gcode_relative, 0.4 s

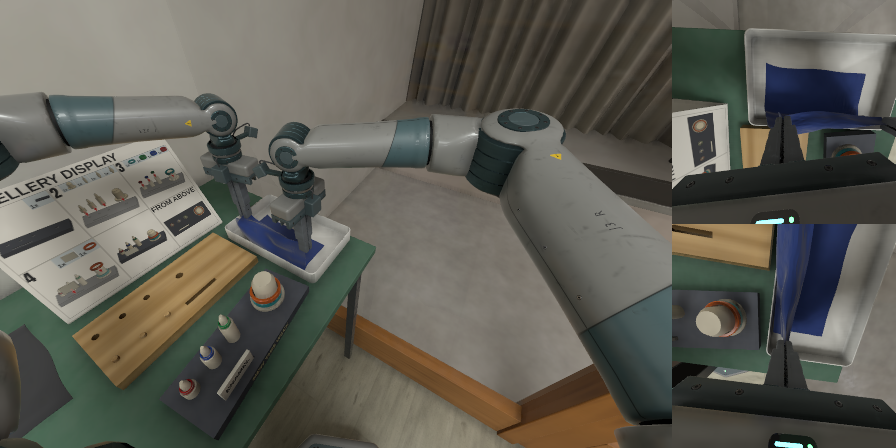R 548 137 99, 0 0 -100, 91 -41 0, 2. L 632 320 117, 0 1 -100, -24 -97 0, 2. Base. Head 7 43. Camera 139 12 566, 72 8 -68, 12 -99 0

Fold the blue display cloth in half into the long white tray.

T1 G91 G1 X6.6 Y-1.7 Z-11.1 A0.0 B0.0 C0.0 S2.9
T2 G91 G1 X12.7 Y-5.2 Z-12.4 A0.0 B-0.4 C0.0 S2.9
